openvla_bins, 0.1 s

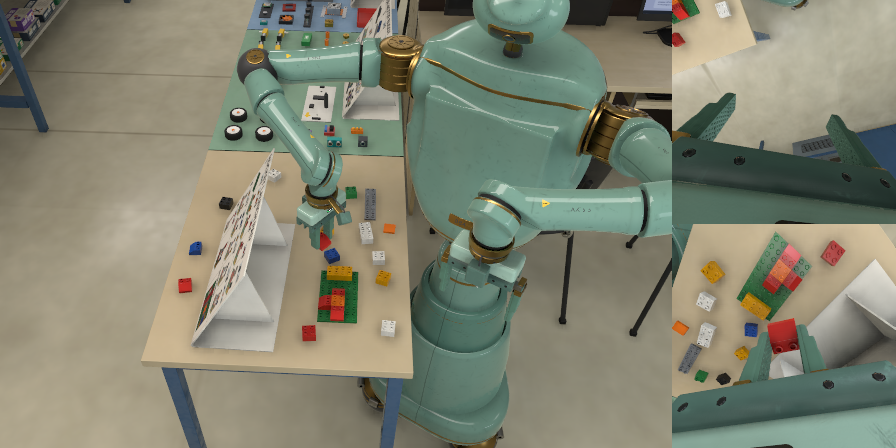R -33 33 1415, -1 71 71, -67 52 -53, 31. L 242 127 1069, 0 72 70, 84 38 -39, 110. Base. Camera 1213, 0 -71 -70

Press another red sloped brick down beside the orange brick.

138 143 135 129 115 114 45 128 128 128 128 128 128 255 128 128 128
